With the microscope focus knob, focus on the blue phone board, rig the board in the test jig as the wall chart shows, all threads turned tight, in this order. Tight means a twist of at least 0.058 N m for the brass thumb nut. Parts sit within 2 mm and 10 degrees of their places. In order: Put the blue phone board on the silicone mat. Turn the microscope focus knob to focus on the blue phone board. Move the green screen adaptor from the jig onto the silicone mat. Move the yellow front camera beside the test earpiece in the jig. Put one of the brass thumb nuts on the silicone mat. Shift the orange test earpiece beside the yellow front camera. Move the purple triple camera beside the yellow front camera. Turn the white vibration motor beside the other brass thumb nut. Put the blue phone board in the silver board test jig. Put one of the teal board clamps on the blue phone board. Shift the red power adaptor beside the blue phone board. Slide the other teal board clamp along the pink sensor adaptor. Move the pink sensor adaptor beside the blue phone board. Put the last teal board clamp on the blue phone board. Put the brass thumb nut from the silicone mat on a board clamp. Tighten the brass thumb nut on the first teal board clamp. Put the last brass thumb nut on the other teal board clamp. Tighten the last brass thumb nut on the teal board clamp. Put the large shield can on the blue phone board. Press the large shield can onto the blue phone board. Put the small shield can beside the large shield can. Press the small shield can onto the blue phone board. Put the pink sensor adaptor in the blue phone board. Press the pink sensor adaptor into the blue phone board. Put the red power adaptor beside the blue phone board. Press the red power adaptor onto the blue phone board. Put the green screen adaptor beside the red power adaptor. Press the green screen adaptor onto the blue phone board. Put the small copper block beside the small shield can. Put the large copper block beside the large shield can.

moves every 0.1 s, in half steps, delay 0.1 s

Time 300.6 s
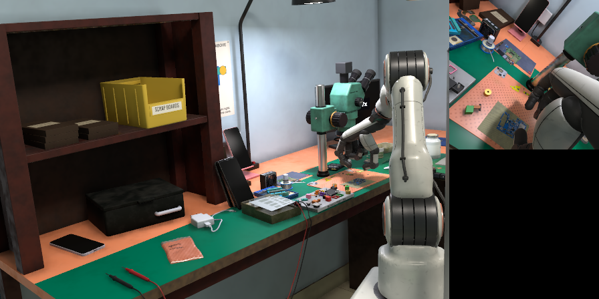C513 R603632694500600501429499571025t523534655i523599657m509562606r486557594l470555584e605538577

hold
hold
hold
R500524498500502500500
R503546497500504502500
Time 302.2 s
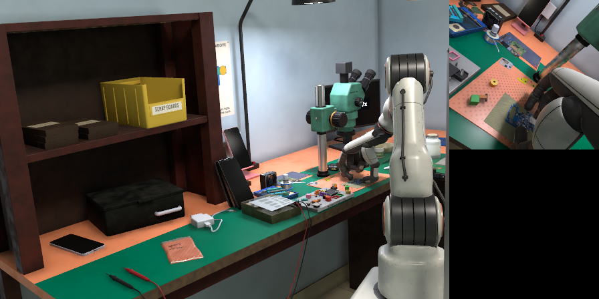C513 R603642694498600501430498572020t524538655i524597657m509562606r486557594l470555584e606540580

Ri501495498m500499495r500500496l501500496
R500500498t500503499r500500496l501501496
Rm500500495r500500496l501501496
Rm500500495r500500496l501501496
Rm500500496r500501496l500501497
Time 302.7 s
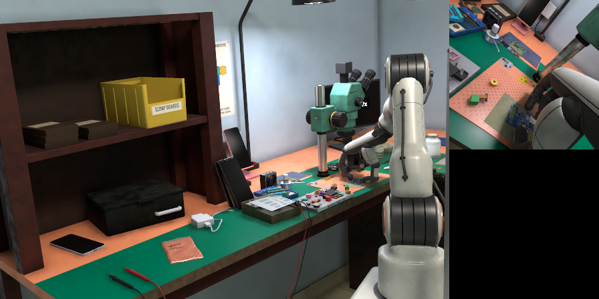C513 R603642694498600501430498572021t524537654i524597657m509561599r486557588l470556579e606540580

Rm500500496r499501496l500501497
hold
Rm500501497r499501497l500501498
hold
Rm500502498r500502498
R500498498t500505499m500501499
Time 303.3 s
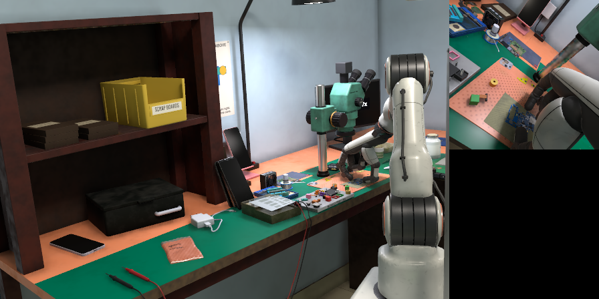C513 R603642694498600501430498572021t524537654i524597657m509563592r486559582l469558574e606540580

R500494498t501508498i501492497
R500488498t501509497i501490496m500500499r500501499l500501499
R498480500m500500498r500501498
R498472500l500501498
R498462498r499501498
R497456495m500501499
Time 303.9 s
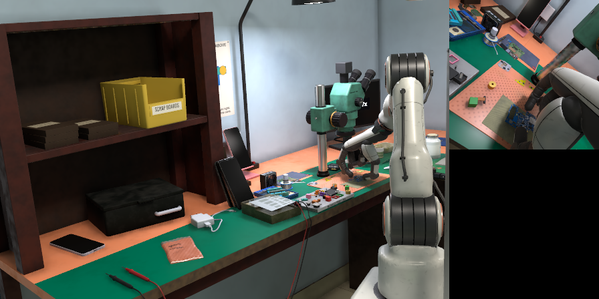C513 R603639694498600501430498572022t524537655i524597657m509563590r486560580l469559573e606539579

R482460480
R464470461
R449480444500502500500
R439490433
R431496425500502500500
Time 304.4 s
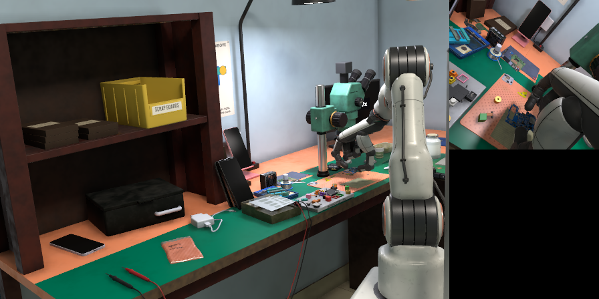C513 R596630687498600501431498572022t524537655i524597657m509564589r485561579l469560572e602534569

R429498423
R431502423498502500500
R436504428498502500500
R446506441
R457506454
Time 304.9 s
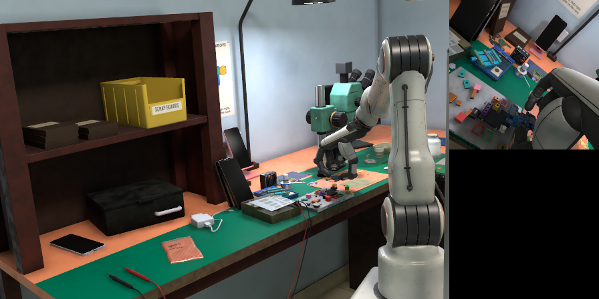C513 R578630666499600502433498574022t524537655i524597657m509564589r485561579l469560572e596528549

R477504474
hold
R500498500
hold
R500502500
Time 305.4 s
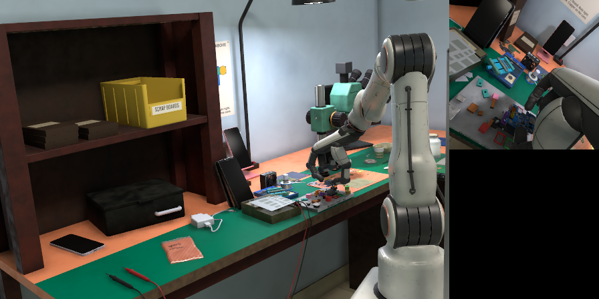C513 R572631660499600501432498574022t524537655i524597657m509564589r485561579l469560572e595527543

R500518500498500500500
R500532500496500499500
R500530500
R500520498
R500510498
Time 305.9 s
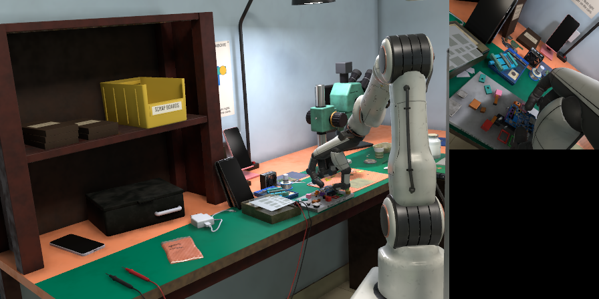C513 R572637660499600499432500574022t524537655i524597657m509564589r485561579l469560572e595527547

R500506500
hold
hold
hold
Rt500505499i501495499
Rt500501500i500499500
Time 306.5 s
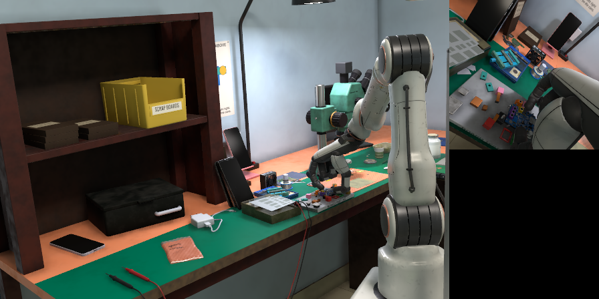C513 R572638660499600499432500574022t524537655i524597657m509564589r485561579l469560572e595527547

Rt500499500i500501500
Rt500498500i500502500
Rt500497500i500503500
Ri500501500m500498506r500499502l500500503
Rm500499508r500497509l501497507
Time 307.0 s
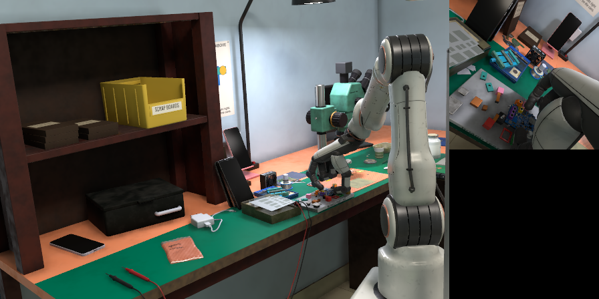C513 R572638660499600499432500574025t524536655i524599657m509564589r485561579l469560572e595527547

Rm500500508r500498506l502495506
R500494498m500500508r500499503l501498506
R500486498m500499507r500500503l500501504
R500476500m500499505l500501504
R500468500t499500500m500499503r500500503l501499503
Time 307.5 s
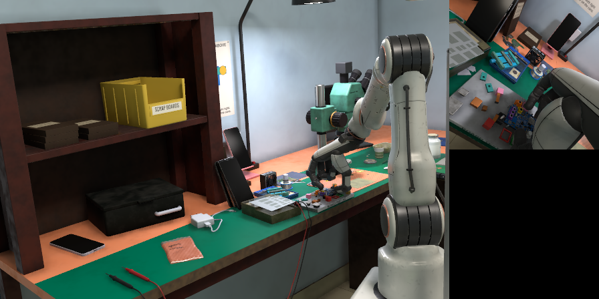C513 R572637660499600499432500574025t524534655i524599657m509562602r486558587l469556581e595527547

R500472498r500500503l501499501
Rr500500503l501499501
Rr500500503
Rr500499502
hold
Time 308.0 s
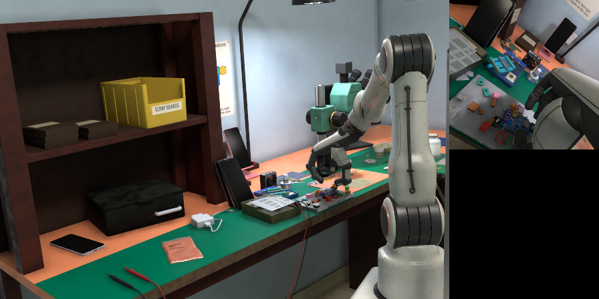C513 R572632660499600499432500574025t523534655i524599657m509561605r486558592l470555584e595527545

hold
hold
R498500500
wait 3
R498490500t501507500i501494500
R497484497498502500500t501512500i501488500
R483484492491512494500t501512500i501489500
